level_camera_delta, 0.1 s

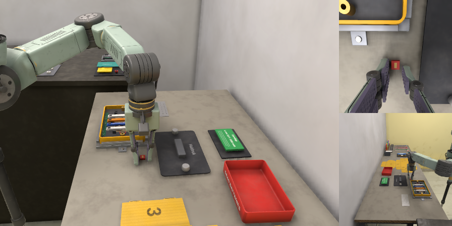R -58 438 571, 0 100 0, 99 0 14, 22. Base. Camera 459, 2 47 88, 100 -3 0

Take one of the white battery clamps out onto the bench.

R500500500500500500506
